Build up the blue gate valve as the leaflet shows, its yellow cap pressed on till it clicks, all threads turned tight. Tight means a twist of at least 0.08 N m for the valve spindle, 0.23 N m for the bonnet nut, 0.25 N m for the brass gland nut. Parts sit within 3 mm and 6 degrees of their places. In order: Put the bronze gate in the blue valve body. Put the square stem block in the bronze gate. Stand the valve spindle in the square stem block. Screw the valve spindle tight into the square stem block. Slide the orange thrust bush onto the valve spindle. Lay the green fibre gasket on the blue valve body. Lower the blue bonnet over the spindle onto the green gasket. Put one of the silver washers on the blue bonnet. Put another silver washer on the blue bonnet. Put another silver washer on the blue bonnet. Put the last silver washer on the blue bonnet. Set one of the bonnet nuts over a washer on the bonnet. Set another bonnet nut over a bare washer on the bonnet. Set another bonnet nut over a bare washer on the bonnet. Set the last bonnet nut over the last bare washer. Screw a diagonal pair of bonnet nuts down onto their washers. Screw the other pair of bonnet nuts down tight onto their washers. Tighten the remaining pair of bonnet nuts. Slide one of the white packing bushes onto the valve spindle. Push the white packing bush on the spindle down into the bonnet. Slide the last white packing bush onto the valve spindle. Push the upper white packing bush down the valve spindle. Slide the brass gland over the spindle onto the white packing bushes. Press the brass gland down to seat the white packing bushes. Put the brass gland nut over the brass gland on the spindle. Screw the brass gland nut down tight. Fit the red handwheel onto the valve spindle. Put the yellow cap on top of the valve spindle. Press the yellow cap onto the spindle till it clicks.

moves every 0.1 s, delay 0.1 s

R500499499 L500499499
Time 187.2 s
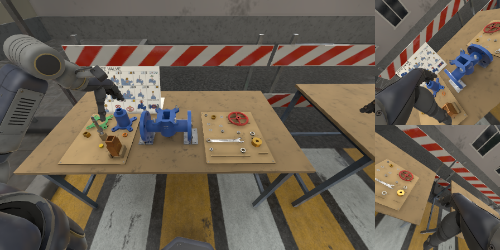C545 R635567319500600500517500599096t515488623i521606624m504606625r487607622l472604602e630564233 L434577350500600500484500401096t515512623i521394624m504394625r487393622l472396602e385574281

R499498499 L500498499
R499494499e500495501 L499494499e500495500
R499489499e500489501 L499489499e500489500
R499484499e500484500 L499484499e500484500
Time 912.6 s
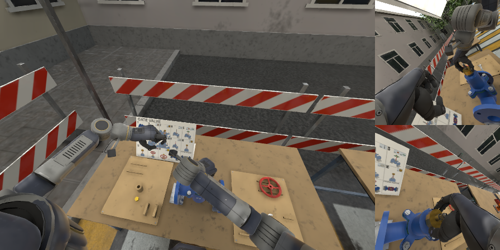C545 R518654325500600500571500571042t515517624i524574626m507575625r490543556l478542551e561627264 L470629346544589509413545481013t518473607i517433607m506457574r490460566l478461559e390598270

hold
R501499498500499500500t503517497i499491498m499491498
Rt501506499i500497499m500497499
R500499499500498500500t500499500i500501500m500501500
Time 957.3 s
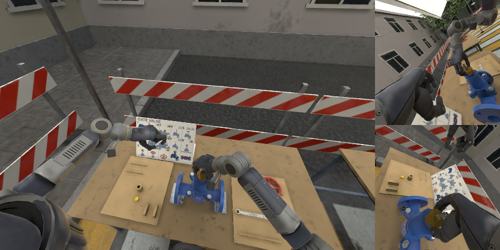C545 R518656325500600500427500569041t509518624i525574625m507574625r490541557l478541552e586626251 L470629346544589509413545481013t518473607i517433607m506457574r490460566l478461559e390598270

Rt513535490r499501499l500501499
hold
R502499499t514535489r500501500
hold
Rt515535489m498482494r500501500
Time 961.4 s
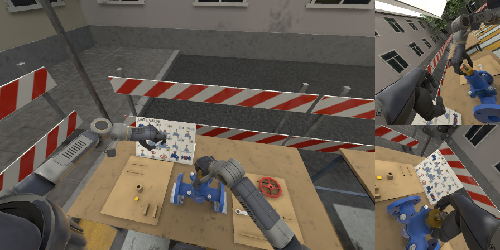C545 R518655325500600500456500590044t512516624i525576626m506575625r490543556l478542551e578630245 L470628346544589509413545481013t518473607i517433607m506457574r490460566l478461559e390598270

Rt501492500i500507500m500507500r500499502l500499501
Rt501491500i500509500m500512500r500497503l501497503
Rt501494500i499506500m500508500r500499505l500499504
Rt501498500m500502500r500499504l500499503
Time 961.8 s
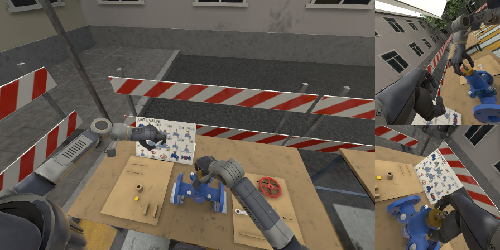C545 R518655325500600500457500590059t513510624i524583626m507583625r490542558l478541552e578630246 L470628346544589509413545481013t518473607i517433607m506457574r490460566l478461559e390598271

Rl501499506
Rt501501500r500500502
Rr500500502
R501494499r500500502
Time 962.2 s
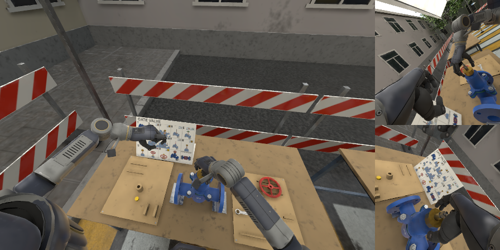C545 R518656325500600500457500590063t514508624i524586626m507585625r490541562l479539558e578630245 L470628346544589509413545481013t518473607i517433607m506457574r490460566l478461559e390598271

R500486499r500500502
R500478499r500500502
R501471499r500500502
R501470498e509489522
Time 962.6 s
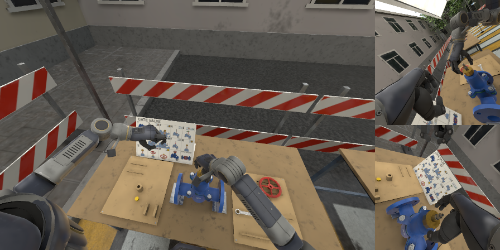C545 R518650325500600500457500590062t515508624i524586626m507585625r490541564l479539559e579629249 L470628346544589509413545481013t518473607i517433607m506457574r490460566l478461559e390598271

R501474498e508490520
R501482499e505493514
R501490499
R500495498
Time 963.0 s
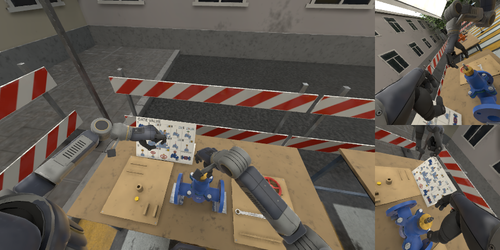C545 R518639325500600500457500590062t515508624i524586626m507585625r490541566l479539559e582625257 L470629346544589509413545481013t518473607i517433607m506457574r490460566l478461559e390598271

hold
hold
hold
hold
R501500499
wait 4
R501500499
hold
R501499499
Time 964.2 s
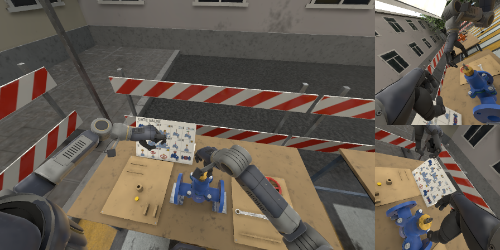C545 R518638325500600500457500590062t515508624i524586626m507585625r490541566l479539559e582625258 L470629346544589509413545481013t518473607i517433607m506457574r490460566l478461559e390598271

R501499499
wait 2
Rt500498500i500503500m500501500r500499501
Rt500492501i499510501m499507501r500496512l500499504
Rt500485500i498514500m498514501r498511540l500501526
Rt500483499i498514499m498518500r495546554l497524546
Rt500488498i498510498m498514499r497565540l492559539
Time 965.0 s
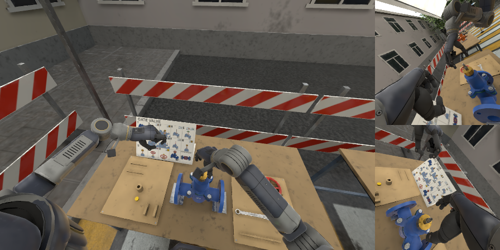C545 R518638325500600500457500590079t515500625i523596627m506592626r490537583l479536568e582625258 L470629346544589509413545481013t518473607i517433607m506457574r490460566l478461559e390598271

Rr499554514l491563515
Rr502523499l496540496
Rr501510498l500514494
R503500499500501500500t500504501i500493501m500496500r500498499l501499500
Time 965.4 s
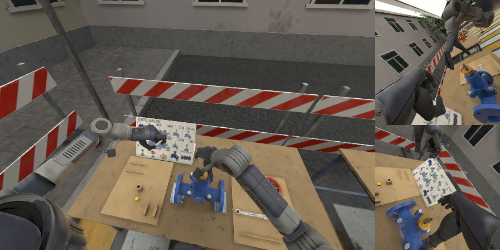C545 R518638325500600500457500590096t515488623i521605624m504606625r487602622l471600605e582625258 L470629346544589509413545481013t518473607i517433607m506457574r490460566l478461559e390598271

R512503500500504500500i500493501m500495500r500496500
R522506502500508500500t500506501m500495500l500498501
R534510504501512500500t500503501m501500500
R545514505500516500500t500510502i500496501m500499500
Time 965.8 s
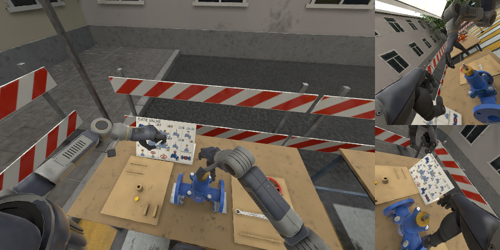C545 R522639326500600500461500592094t515492624i521599625m504602625r488600622l473597606e582626254 L470629346544589509413545481013t518473607i517433607m506457574r490460566l478461559e390598270

R550515506500518500500t500501500i501500500m500498500e496508472
R551516507500518500500i500501500m500497500e495506475
R551516506500518500500e493506479
R551516506500518499500e493505484
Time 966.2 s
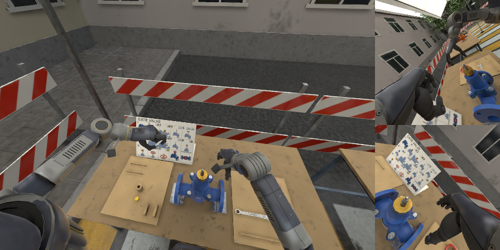C545 R544646329500600500488500599087t515497625i521598625m504600625r488600622l472597606e580630241 L470629346544589509413545481013t518473607i517433607m506457574r490460566l478461559e390598271

R551516507500519499500e495503489
R551516507500519500500e498501493
R552515506500518500500e502500497
R552515506500518499500e505499500
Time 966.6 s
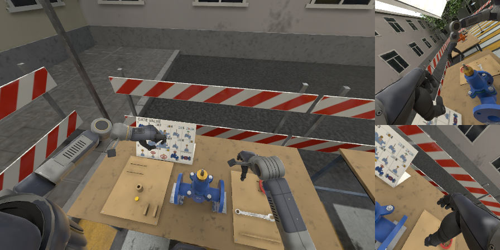C545 R567654333500600500517500599089t515495625i521599625m504599625r488600622l472597606e577632236 L470629346544589509413545481013t518473607i517433607m506457574r490460566l478461559e390598271

R551515507501518499500e508497503
R551516507501519500500e510496505
R551516506500519500500e512495508
R550515506500518499500e514494511
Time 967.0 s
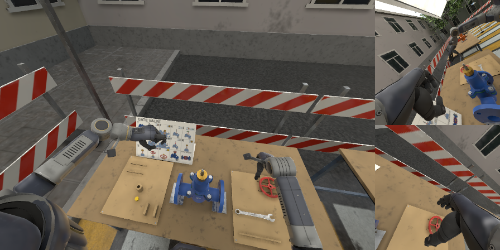C545 R590661336500600500544500590089t515495625i521599625m504599625r488600622l472597606e580631236 L470629346544589509413545481013t518473607i517433607m506457574r490460566l478461559e390598271

R550515507501518499500e515492513
R551515507501518500500
R551515506500518500500
R549517506500518500500
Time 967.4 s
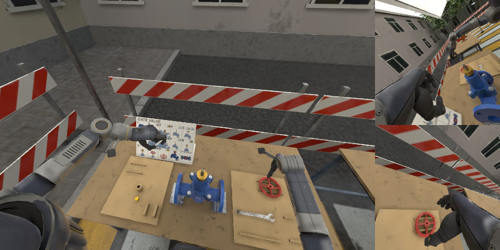C545 R613668339500600500568500574089t515495625i521599625m504599625r488600622l472597606e587627242 L470628346544589509413545481013t518473607i517433607m506457574r490460566l478461559e390598271

R544524506501516499500
R536530504500513499500
R522531502500508499500
R509527501501504499500
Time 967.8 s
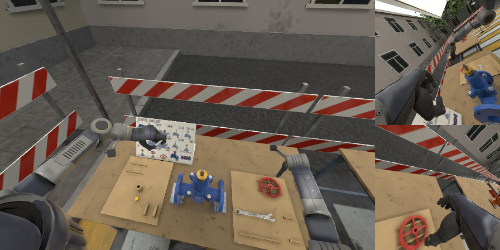C545 R632679342500600500583501555089t515495625i521599625m504599625r488600622l472597606e592623250 L470629346544589509413545481013t518473607i517433607m506457574r490460566l478461559e390598270

R502518499
R499508498
R499503498500500500500
hold
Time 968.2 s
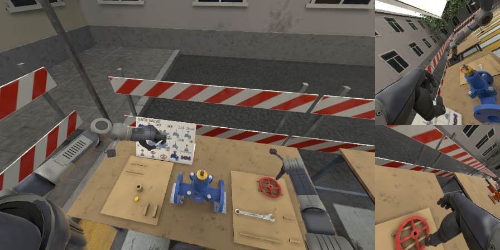C545 R635688343500600500585500552089t515495625i521599625m504599625r488600622l472597606e591622253 L470629346544589509413545481013t518473607i517433607m506457574r490460566l478461559e390598270

R500499500
hold
hold
hold
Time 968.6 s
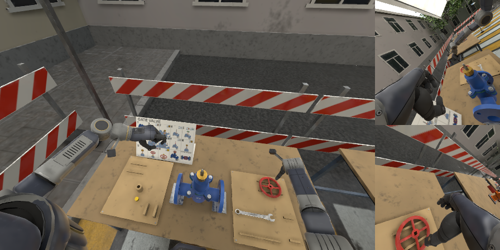C545 R635688343500600500585500552089t515495625i521599625m504599625r488600622l472597606e591622253 L470629346544589509413545481013t518473607i517433607m506457574r490460566l478461559e390598270

hold
hold
R499499499
hold
R499499499
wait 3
R500504499e504502501 L500504499e501505501
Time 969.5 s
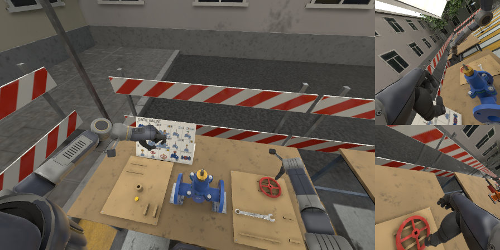C545 R634688343500600500585500552089t515495625i521599625m504599625r488600622l472597606e591622253 L470629346544589509413545481013t518473607i517433607m506457574r490460566l478461559e390598270

R500511499e504509501 L500511499e501512501
R500518498e501517501 L500518499e501518501
R500523499e500519502 L500523499e501522500
R500524499e500520503 L500524499e502523500
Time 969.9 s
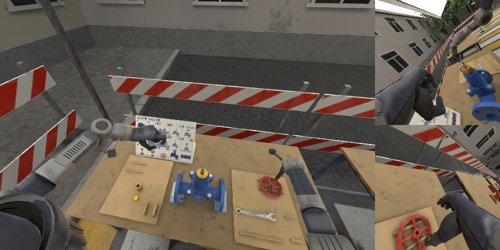C545 R634688343500600500585500552089t515495625i521599625m504599625r488600622l472597606e592621253 L470629346544589509413545481013t518473607i517433607m506457574r490460566l478461559e390598271

R500522499e500520502 L500522499e501522501
R499521499e500520502 L500520498e500521501
R499519499e500520501 L500520498e500520501
R500518499e500520501 L500518499e500519501
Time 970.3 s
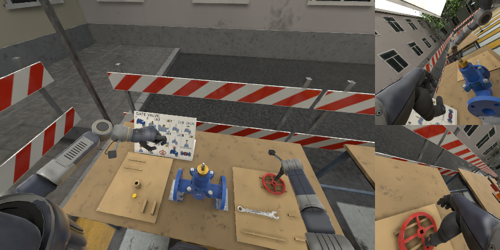C545 R634690343500600500585500552089t515495625i521599625m504599625r488600622l472597606e592621253 L470630346544589509413545481013t518473607i517433607m506457574r490460566l478461559e391599270

R500518499e500519501 L500518499e500519502
R500516499e501519501 L500516499e500518502
R500510499e501517500 L500510499e499514502
L500503499e499506502
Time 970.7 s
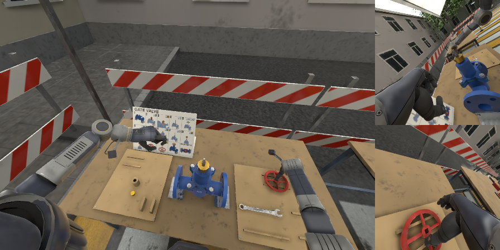C545 R634689343500600500585500552089t515495625i521599625m504599625r488600622l472597606e592621253 L470630346544589509413545481013t518473607i517433607m506457574r490460566l478461559e390598270

Le500500501
hold
hold
hold
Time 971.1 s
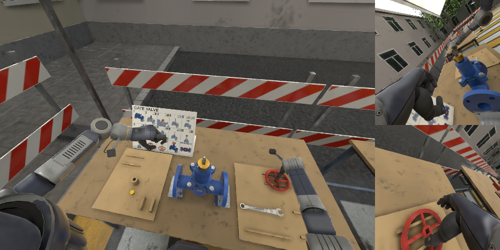C545 R634688343500600500585500552089t515495625i521599625m504599625r488600622l472597606e592622253 L470629346544589509413545481013t518473607i517433607m506457574r490460566l478461559e390598271

R500505498
R500511496
R500515496
R500517498
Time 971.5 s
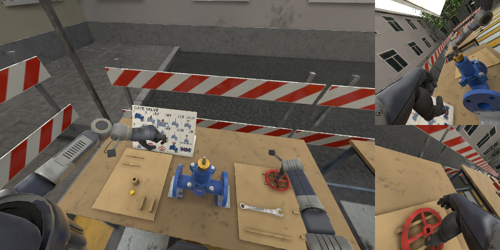C545 R634690342500600500585500552089t515495625i521599625m504599625r488600622l472597606e591622253 L470629346544589509413545481013t518473607i517433607m506457574r490460566l478461559e390598271

R500515499
R500511499
R500506499
R500503499
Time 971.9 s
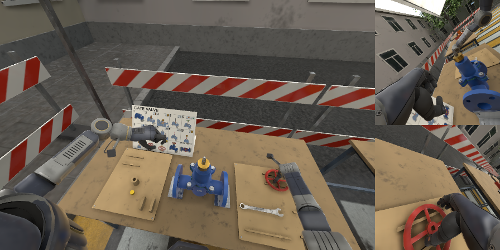C545 R634697342500600500585500552089t515495625i521599625m504599625r488600622l472597606e591621255 L470629346544589509413545481013t518473607i517433607m506457574r490460566l478461559e390598270

hold
R500500499
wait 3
Rt500505500i500495500m500495500r500496500l500495502
hold
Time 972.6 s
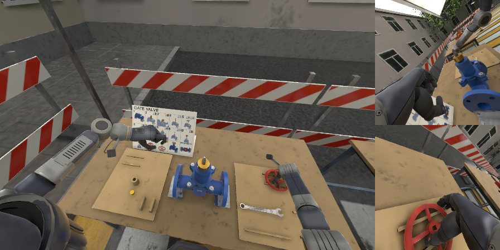C545 R634698342500600500585500552089t515495625i521599625m504599625r488600622l472597606e591621256 L470629346544589509413545481013t518473607i517433607m506457574r490460566l478461559e390598271

Ri500495500m500495500r500496500l500495502
Rt500499500i500495500m500495500r500496500l500494501
Ri500495500m500495500r500495500l500496500
Ri500495500m500499500l500498500
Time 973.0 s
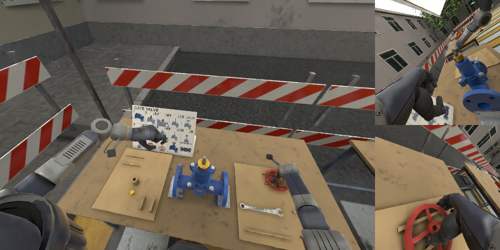C545 R634698342500600500585500552079t515498624i521592625m504593625r488595622l473588609e591621256 L470629346544589509413545481013t518473607i517433607m506457574r490460566l478461559e390598271

Ri500495500m500501500r500495500
Rt500507501i500497500m500498500r500493500l499504498
Rt501520501i500492500m500494500r500494500
Rt501532499i500486500m500491499r500496500
Rt501533498i500483499m500491499r501495500
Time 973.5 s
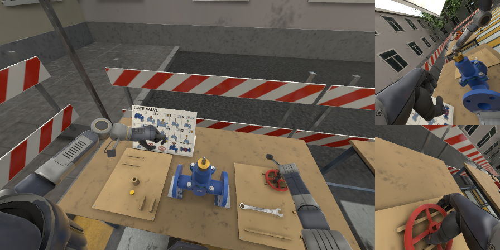C545 R635698342500600500585500552073t515501625i521589625m505590625r487590622l474583611e591621256 L470629346544589509413545481013t518473607i517433607m506457574r490460566l478461559e390598270

Ri499479499m500490499r501494500l499503499
Rm500489499l499502499
Rl499502498
hold
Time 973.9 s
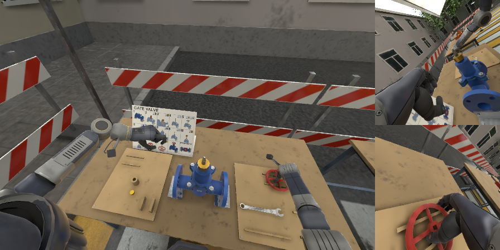C545 R635698342500600500585500552071t515503625i521589625m505590625r487590622l474583611e590621256 L470629346544589509413545481013t518473607i517433607m506457574r490460566l478461559e390598270

hold
R498499498
R498498498
R499495499
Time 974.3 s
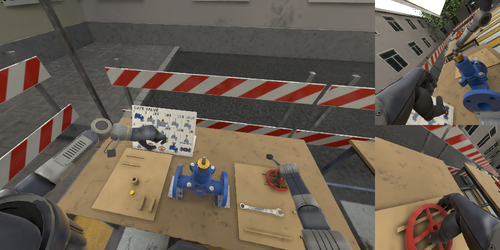C545 R635698342500600500585500552071t515503625i521589625m505590625r487590622l473585609e590621255 L470629346544589509413545481013t518473607i517433607m506457574r490460566l478461559e390598270

R499491499
R498485499
R499482499t502531498i499479499r500496500
R500482499
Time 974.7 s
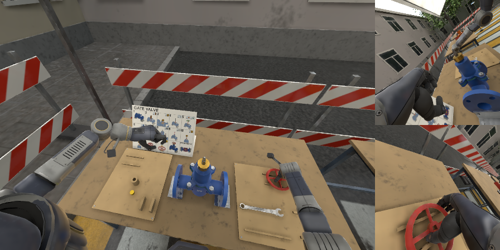C545 R634694342500600500585500552071t515503625i521589625m504589625r488587622l473585609e591622254 L470629346544589509413545481013t518473607i517433607m506457574r490460566l478461559e390598270

R501482499
R500486500
hold
hold
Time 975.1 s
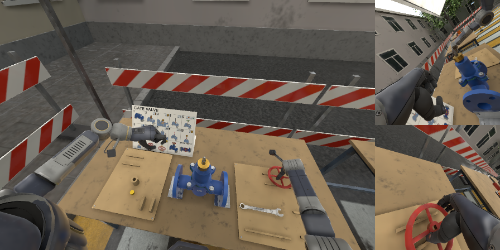C545 R634688342500600500585500552071t515503625i521588625m504588625r487586622l473585609e591622252 L470629346544589509413545481013t518473607i517433607m506457574r490460566l478461559e390598270

R500498499
hold
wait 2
R492491498500497500500
R484483497500493501500t502529496i500478498r500495500l500498500
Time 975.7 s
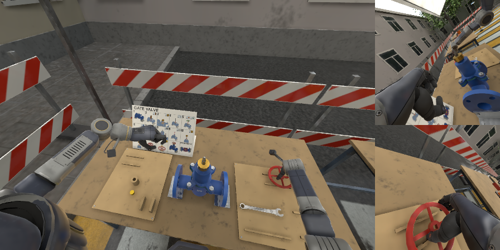C545 R634688342500600500585500552064t515506625i521587625m504583625r488584622l473585609e591622252 L470629346544589509413545481013t518473607i517433607m506457574r490460566l478461559e390598270

R475475496499489501500e499506485
R469468496499486500500e498506483
R465465496500484501500e495506484
R463464495500483501500m500499500e495505487
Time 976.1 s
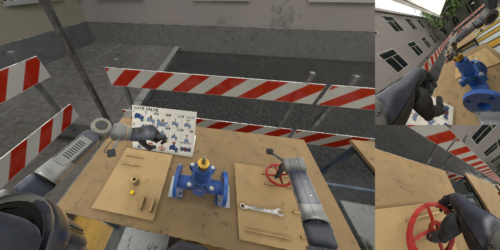C545 R624678341500600500576500565063t515506625i522586625m504582625r487581622l473583609e589625245 L470628346544589509413545481013t518473607i517433607m506457574r490460566l478461559e390598270

R463464495499482501500
R463463495499482501500
R463463495499482501500
R462464495499483501500
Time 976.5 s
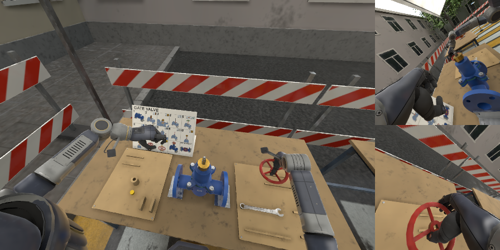C545 R608662339500600500557501582063t514506625i522586625m504582625r487581622l473583609e587627240 L470629346544589509413545481013t518473607i517433607m506457574r490460566l478461559e390598271

R462464495499483501500e508495503
R462464496499482501500e511493506
R462465496500482501500t504530497e512492510
R460466495499481501500e513491513
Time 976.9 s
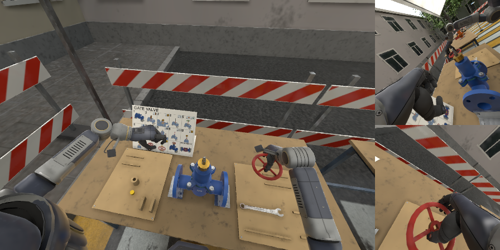C545 R591647337499600499533501595063t514506625i522586625m504582625r487581622l473583609e589626241 L470629346544589509413545481013t518473607i517433607m506457574r490460566l478461559e390598271

R460467495499481501500e513489517
R460468495499481501500e512488519
R458470494499481501500e511487522
R457471494499480501500e510485525
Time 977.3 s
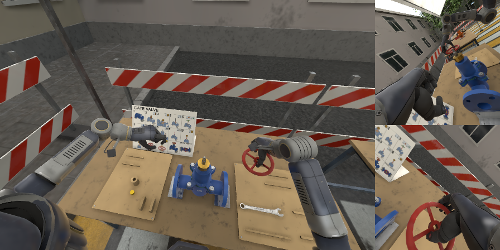C545 R573632335499600498504502600063t515506625i522586625m504582625r487581622l473583609e594622247 L470629346544589509413545481013t518473607i517433607m506457574r490460566l478461559e390598271

R457472495499480501500e508484528
R456473495499480500500e505483530
R455474494499479500500e502482532
R455475494500479501500e498481532
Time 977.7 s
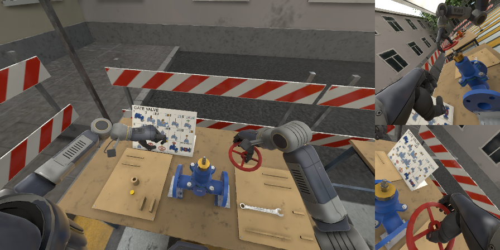C545 R554620333500600496473503596063t515506625i522586625m504582625r487581622l473583609e597615259 L470629346544589509413545481013t518473607i517433607m506457574r490460566l478461559e390598271

R455476494500479501500e495481533
R455477494499479500500e491480534
R454477494499479500500e487478534
R454480494499479500500e485481531
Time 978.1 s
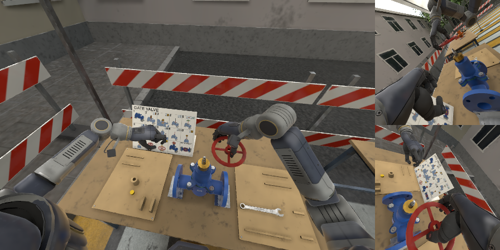C545 R534610331501600496443504582063t515506625i522586625m504582625r487581622l473583609e595606274 L470629346544589509413545481013t518473607i517433607m506457574r490460566l478461559e390598270

R458493494500480500500e482489523
R464507494500482501500e483498513
R478517496500489501500
R492522498
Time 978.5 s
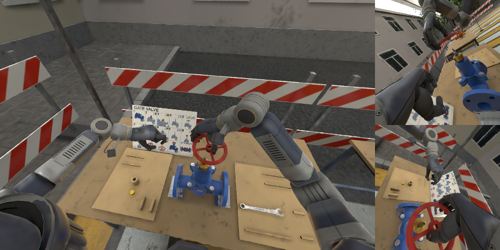C545 R515607329502600496421505561063t516506625i522586625m504582625r487581622l473583609e588601284 L470629346544589509413545481013t518473607i517433607m506457574r490460566l478461559e390598270

R500516498500500500500
R502507498500500500500
hold
hold
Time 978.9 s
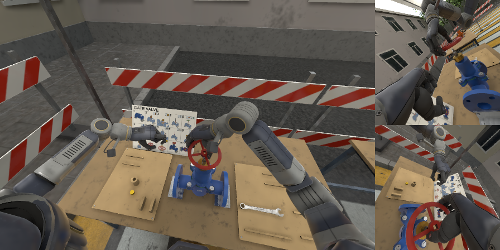C545 R512614328502600496419505558063t515506625i522586625m504582625r487581622l473583609e587605282 L470628346544589509413545481013t518473607i517433607m506457574r490460566l478461559e390598270

hold
hold
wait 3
R502499499
Rt502529496i498480498r501499500
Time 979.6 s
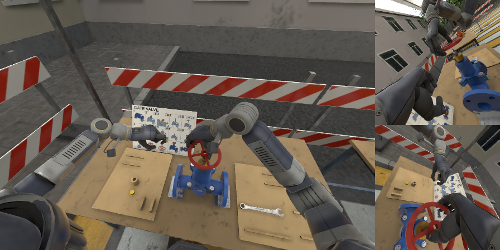C545 R512614328502600496419504558063t515506625i522586625m504582625r487581622l473583609e587605282 L470628346544589509413545481013t518473607i517433607m506457574r490460566l478461559e390598270

hold
hold
hold
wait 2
R501504497498498498500
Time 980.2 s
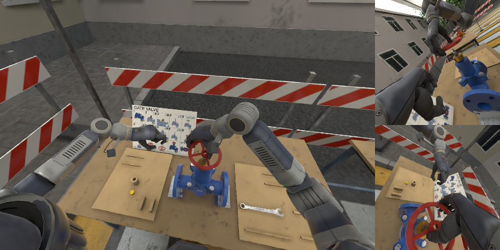C545 R513614329502600496419505558062t515506625i520586625m504582625r488581622l473583609e587605282 L470628346544589509413545481013t518473607i517433607m506457574r490460566l478461559e390598270

R501509495496496497500
R501509496r500498499
R500506498499499499500
R501503499
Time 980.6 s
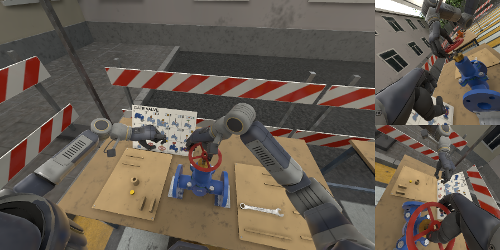C545 R513618327505600492417509555062t515506625i520586625m504582625r488581622l473583609e587605281 L470628346544589509413545481013t518473607i517433607m506457574r490460566l478461559e390598270

R501502499
R501502499
R501501498
R501501498
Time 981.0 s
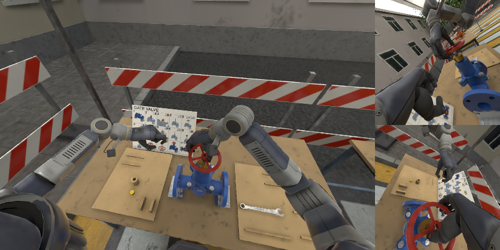C545 R513620328506599492417509555062t515506625i520586624m504582625r488581621l473583609e586606281 L470628346544589509413545481013t518473607i517433607m506457574r490460566l478461559e390598270

hold
hold
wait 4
R500501499t501529497r500499500
R500503499
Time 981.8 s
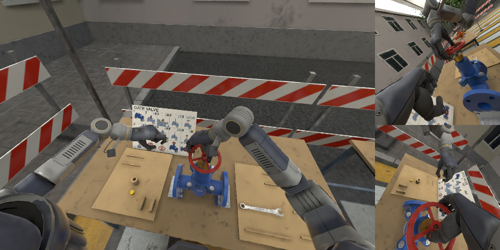C545 R513620327506599492417509555062t515506625i520586624m504582625r488581621l473583609e586607280 L470628346544589509413545481013t518473607i517433607m506457574r490460566l478461559e390598270

R501504499
R501504499
R501503498
R501501499500502500500
